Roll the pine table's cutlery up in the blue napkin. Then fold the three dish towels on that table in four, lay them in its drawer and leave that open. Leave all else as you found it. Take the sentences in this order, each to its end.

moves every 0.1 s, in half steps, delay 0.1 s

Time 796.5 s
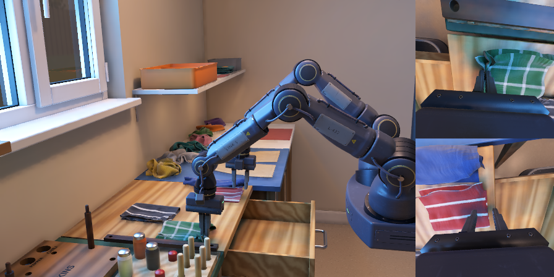C514 R525643629495600502597505474036e588533625 L492650546497600501403496525003e555544529

L528486501499502494500
L528488505
L527488511498502496500
R502500500 L527490513499502494500
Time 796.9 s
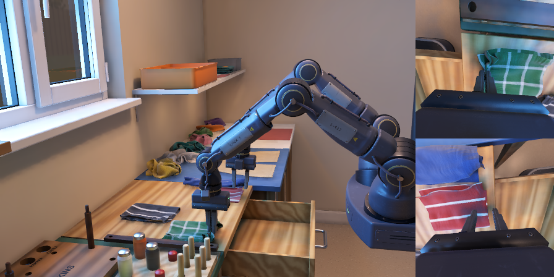C514 R525643629495600502597505474036e588533625 L498648547500600500403500525003e557540529

L525492515499504494500
L524492517
L526494517498502496500
L527496515
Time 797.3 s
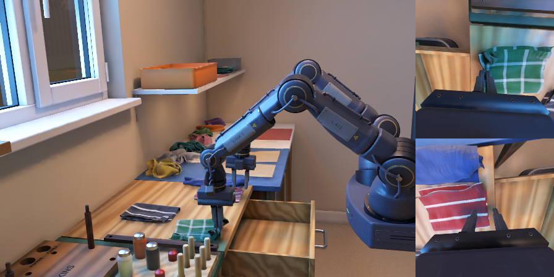C514 R525643629495600502597505474036e588533625 L503646550504600499404504528003e559538531

L527498515500502496500
L524496517500500496500
L524498517498500496500
L526498517
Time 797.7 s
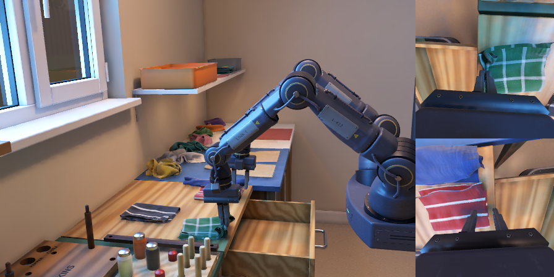C514 R525643629495600502597505474036e588533625 L508646554507600498404507528003e560537532

L527498515500500498500
L527498513500500496500
L529500513498500496500
L529500509498500496500
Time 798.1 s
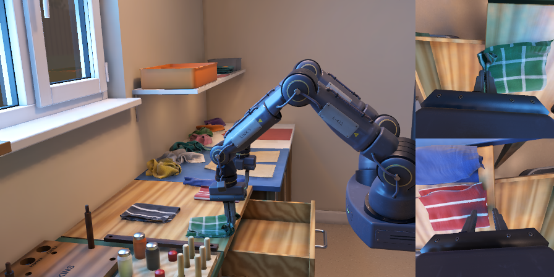C514 R525643629495600502597505474036e588533625 L514646558510600497405510528003e562535534

L530500505498498496500
L530500501498496496500
L530502501498496496500
L524502499498496496500
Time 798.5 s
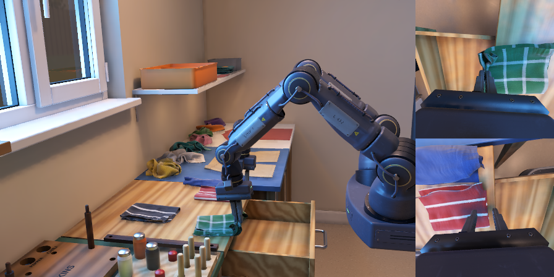C514 R525643629495600502597505474036e588533625 L520646558512599497404513526003e564534535

L516502498
L510500499
hold
hold
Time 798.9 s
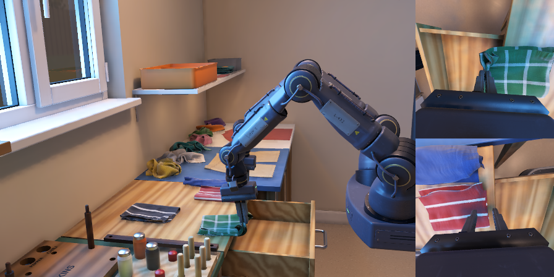C514 R525643629495600502597505474036e588533625 L523647558514599496404514525003e564533535

hold
L508502497
L517506496500500498500
L523510492
L529514491500498498500
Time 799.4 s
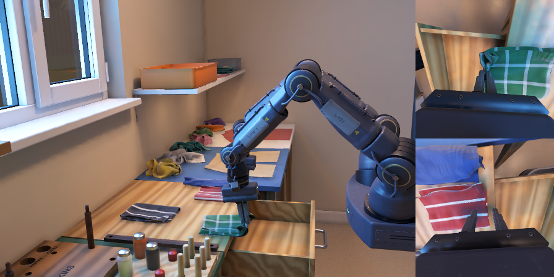C514 R525643629495600502597505474036e588533625 L525648558515599496404515525003e564533534

L531518491498498498500
L529518493498500498500e501504510
L527520493500500498500e499506508
L527522491500500496500
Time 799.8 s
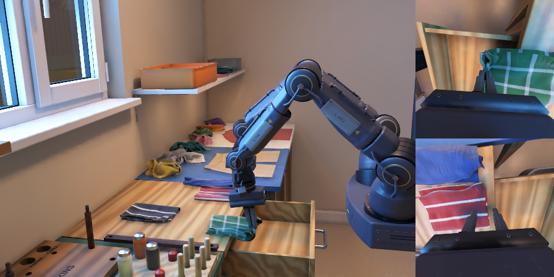C514 R525643629495600501597505474036e588534625 L531652556516599496404517524003e565533535

L527526493
L523526494498500498500
L521526494498500498500
L521528492
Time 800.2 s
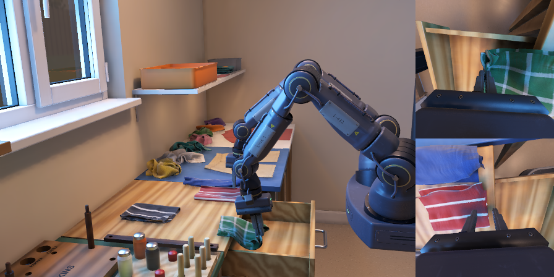C514 R525643629495600502597505474036e588533625 L536658554518598495405519524003e563535536

L521528492500500498500
L519528494
L521528494500500498500
L523528494
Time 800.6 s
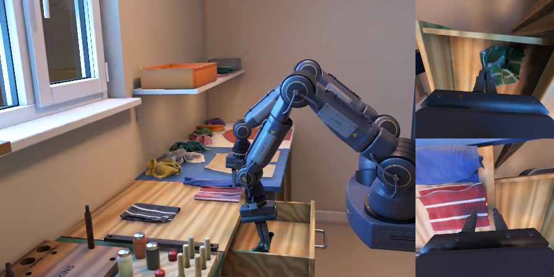C514 R525643629495600502597505474036e588533625 L541665553520598495405521524003e561539537

L519526494500500498500
L519528492
L521528492
L523526494498500498500
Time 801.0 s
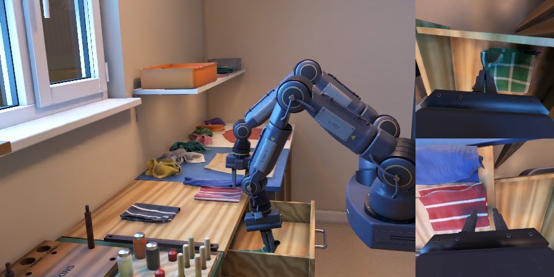C514 R525643629495600502597505474036e588533625 L544671551521598495405522524003e559542538

L525524495
L527522491
L529520491500500498500
L529516491
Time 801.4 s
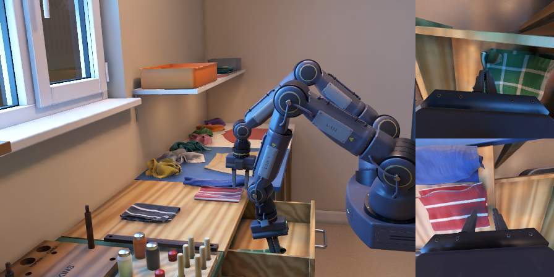C514 R525643629495600501597505474036e588533625 L550676550522597494406523524003e557545539

L527512493
L519508496
L510504497
hold
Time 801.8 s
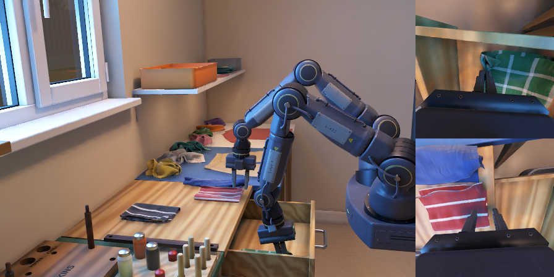C514 R525643629495600502597505474036e588533625 L554679549523597494406524524003e557546540

hold
hold
hold
L505498494498500498500
L507500491
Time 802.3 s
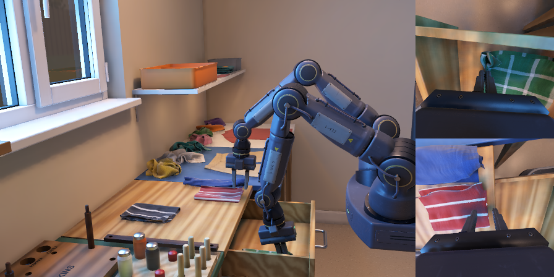C514 R525643629495600502597505474036e588534625 L554679549523597494406524524003e557546540

L505500492
hold
hold
hold
L502498498500500500504
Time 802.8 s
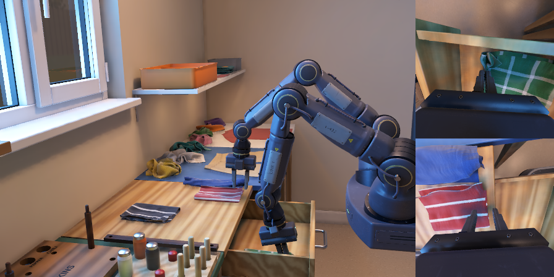C514 R525643629495600502597505474036e588534625 L555679547524597494406525524003e556546539

L504498496500500500512
L508498497
L510498497502500500517
L508498499
L506498499
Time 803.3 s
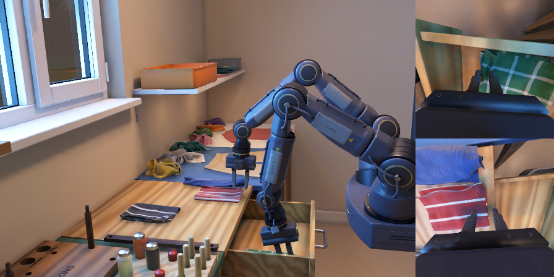C514 R525643629495600502597505474036e588534625 L557679547524597494406525524020e556546538

hold
hold
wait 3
L506498497
L511498495500500502497
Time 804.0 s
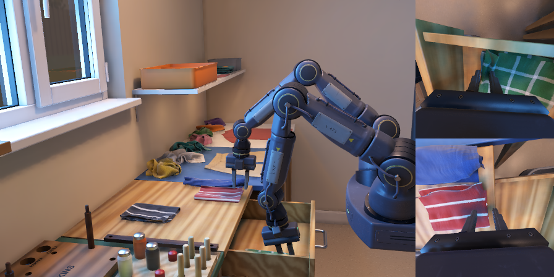C514 R525643629495600502597505474036e588534625 L557679547524597494406525524020e557545538

L515498494
L521498492498500500492
L523498492
L521498492
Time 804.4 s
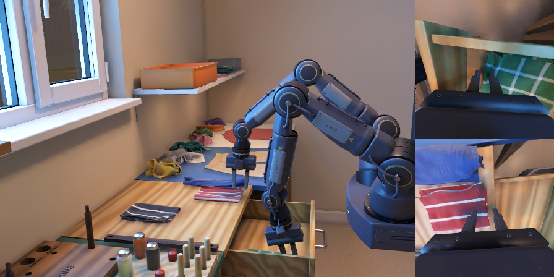C514 R525643629495600502597505474036e588534625 L560679545523597494406524524012e557545539

L517494492500500498500
L513490493
L508484497500500500500
L504478500500500502500
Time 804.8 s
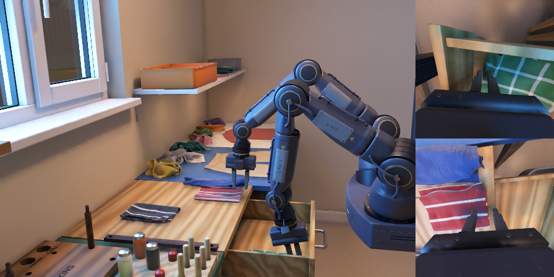C514 R525643629495600502597505474036e588534625 L564677544524597494406525524012e558543538

L502476500500500504500
L500478500502500504503
L500478500
L500478502502500502500e516480502
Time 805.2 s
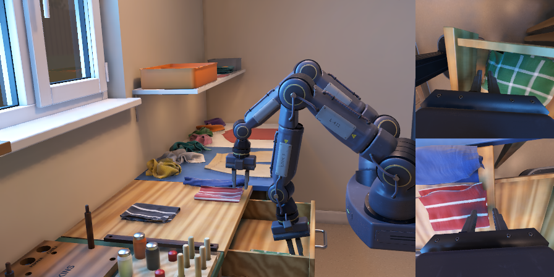C514 R525643629495600502597505474036e588534625 L564672544522597494406523524012e561538537

L498476502500500504500e518478504
L500476502500500504504e516480498
L500478500e515482496
L498478502502500502500
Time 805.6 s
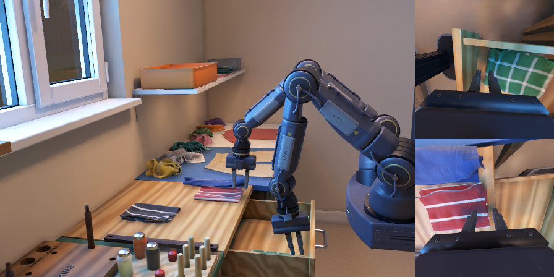C514 R525643629495600502597505474036e588534625 L563668544520598495405520524016e565533537

L496478502502500504500
L498478502
L498482502500500502500
L498488502500500502500
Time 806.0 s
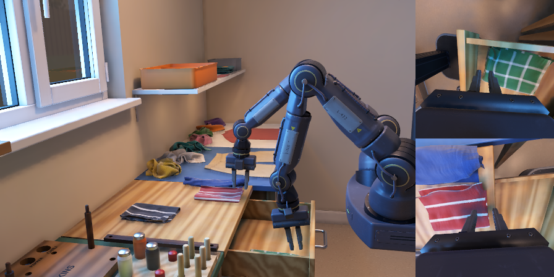C514 R525643629495600502597505474036e588534625 L562663545518598495405518524016e569529536

L500492500
hold
hold
hold
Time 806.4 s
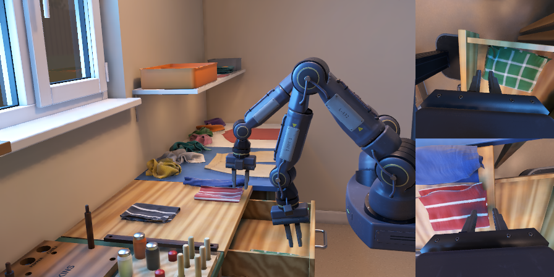C514 R525643629495600502597505474036e588534625 L562662545517598495405518524016e569528535

R500500498 L498484502502500502503
R498502498500498500500 L496464504503500506505
R498506498 L489444505503500508500
R498508500 L479432510503500508505
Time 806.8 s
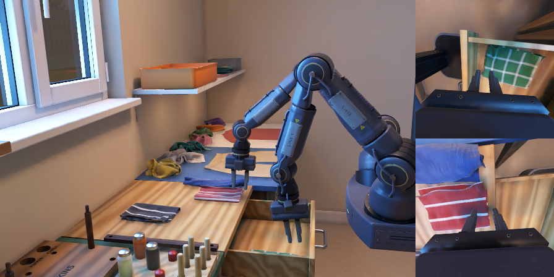C514 R524644628495600501597505475036e587534625 L560655546513599497404514524021e575523532

R496508500 L468432515503500510500
R496508500 L458438518501500510504
R498508500 L447446520501500508500
R498506500 L441456522501500506500
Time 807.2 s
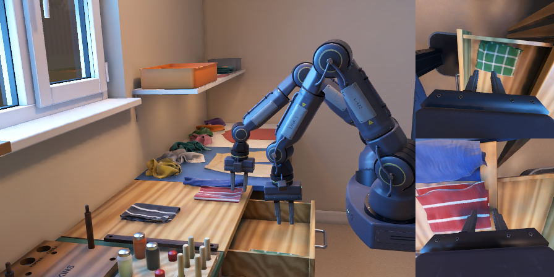C514 R523646628495600501597505475036e586536625 L551641549507600499403507524028e583516528

R498506500 L435462523501500506500
R498506500 L435470525501500506505e491506513
R500504500 L433476527501500506500e484512518
R500504500 L430482529501500506503e478516518
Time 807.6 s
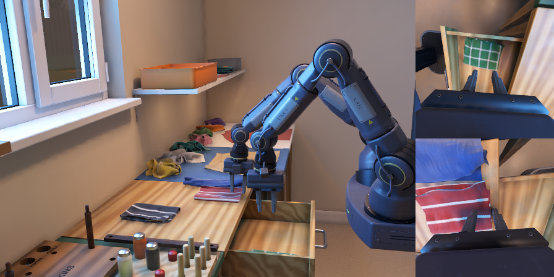C514 R522648628495600501597505475036e585537625 L536634555502600500403502524033e581517529

R500504500 L430490529501500506500e474522519
R500504500 L428494530503500508503e469526523
R500504500 L430498531503500508500
R500504498 L430500531501500506500
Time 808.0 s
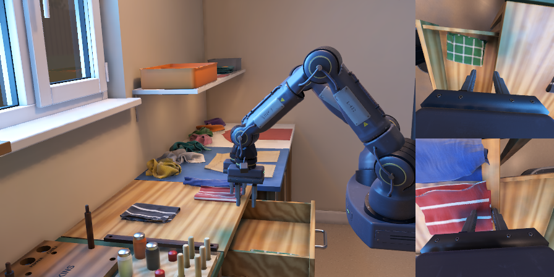C514 R522649628495600501597505475036e584538625 L521633562497600501403497524039e575523534

R502506498 L432502533501500506500
R502504498 L434504531501500506503
R502502498 L445504526
R500502498 L462502518502500504500
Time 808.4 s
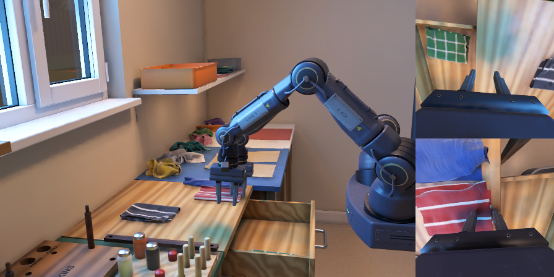C514 R522650628495600501597505475036e583538625 L506634568494600501403494524042e568531539

L481500510
hold
hold
R502498500
hold
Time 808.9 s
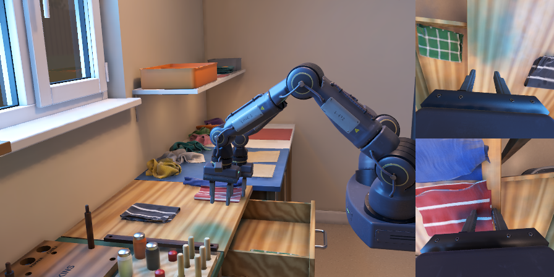C514 R522650628495600501597505475036e583539625 L504634570493600502403492524042e567532539

R502502500
R502506500
R502508500
R500506500498498502497
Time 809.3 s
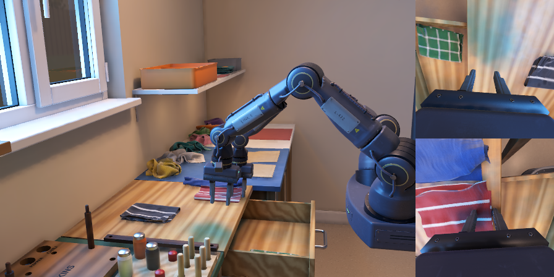C514 R522651628495600501597505475036e583539625 L504634570493600502403492524042e567532539

R500508500
R500508500500500500494
R498506500
R500506500500500498494
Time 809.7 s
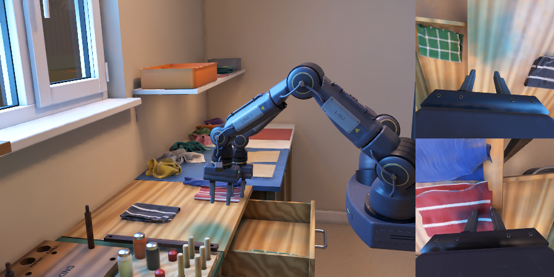C514 R521652628494600501597506476030e583540625 L504634570493600502403492524042e567532539

R500508500
R500508500498500498497
hold
R500506500500500498497
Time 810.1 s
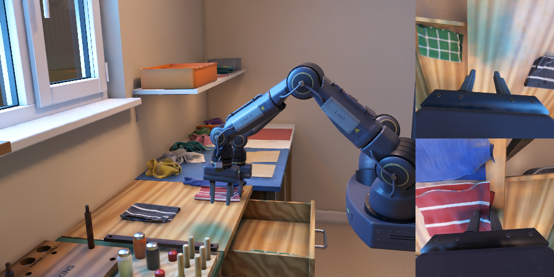C514 R520651629494600501597506476021e582540626 L504634570493600502403492524042e567532539

hold
R500508500
hold
hold
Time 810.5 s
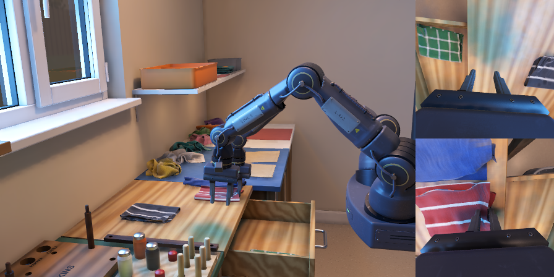C514 R520651629495600501597506476018e582541625 L504634570493600502403492524042e567532539

R502508500500502500495
hold
R504506500498500498497
R502508500
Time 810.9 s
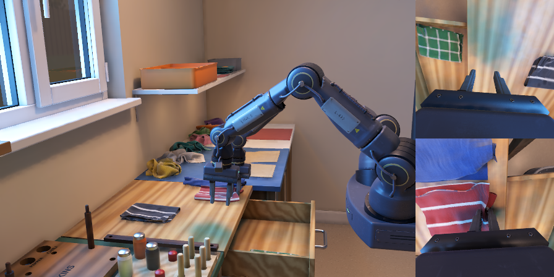C514 R519651629494600501597506476011e582541626 L504634570493600502403492524042e567532539

R502508500500500498495
R500508500500500500495
R500508500
hold
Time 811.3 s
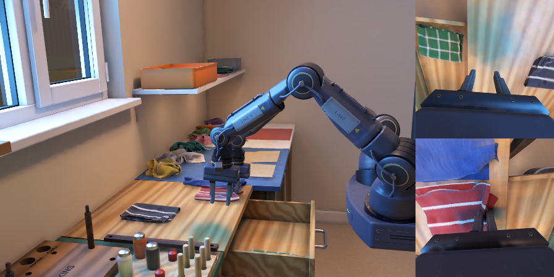C514 R519651629494600501597506476007e582541626 L504634570493600502403492524042e567532539

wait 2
R504498496500500498500
R511496493500500496500
R517492490499502494500
R522484486499502492500
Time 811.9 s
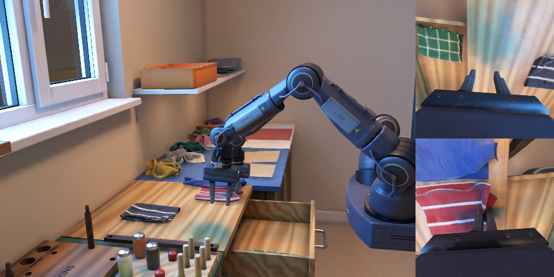C514 R520651628496600501597504476007e582541625 L504634570493600502403492524042e567532539

R522482484499500492500
R524484483499500492500
R526486483499500494500
R528488485499500492500
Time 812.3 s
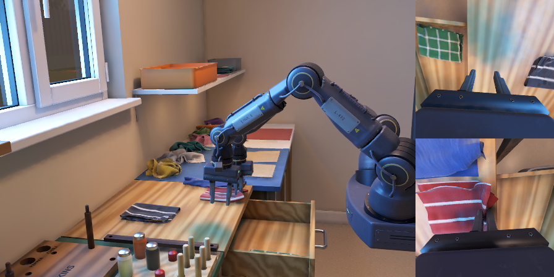C514 R524648625502600500597498475006e584538624 L504634570493600502403492524042e567532539

R528492487497500492500
R530494487497500492500
R532496487499500492500
R532498487499500492500
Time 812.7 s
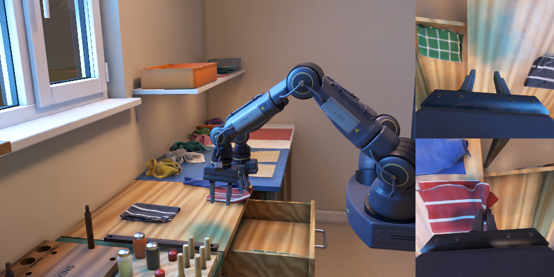C514 R530646622508600498597492475006e585536623 L504634570493600502403492524042e567532539

R531502491497500494500
R529502493497500494500
R525502493499500494500
R519500494
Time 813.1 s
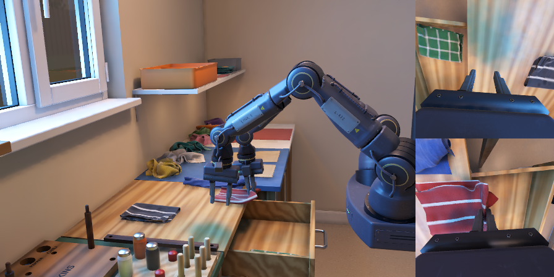C514 R537647620513599497596487475006e586535624 L504634570493600502403492524042e567532539

R510500497
hold
hold
R508502497500500498500
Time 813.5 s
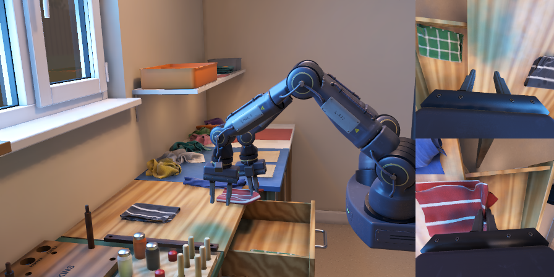C514 R538647619514599497596486475006e587534624 L504634570493600502403492524042e567532539

R517506496
R525510493498500498500
R529512491498500498500
R531516491
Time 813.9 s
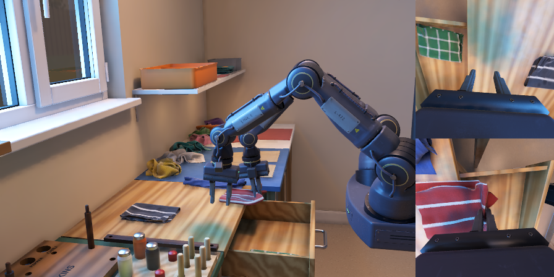C514 R543649618516599496596484476006e587534624 L504634570493600502403492524042e567532539

R531518491500500498500
R531520493500500496500
R529522493498500496500
R525526495
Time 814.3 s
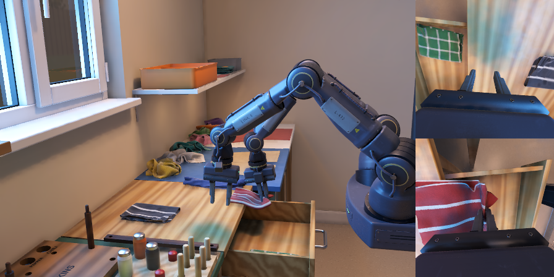C514 R549654616518598496595482476006e587534623 L504634570493600502403492524042e567532539

R523526494500500498500
R523526496500500498500
R523528496498500498500e487516493
R521530496498500498500e487518493
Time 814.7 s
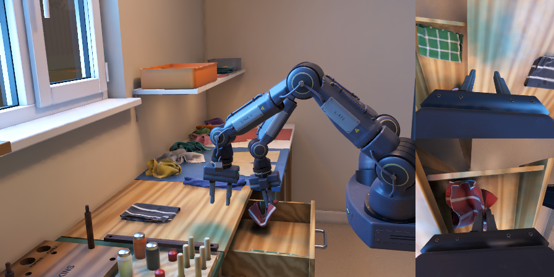C514 R554660616519598495595480476006e584537623 L504634570493600502403492524042e567532539

R521528496500500498500e486518496
R523528496
R521528496500500498500
R521528496
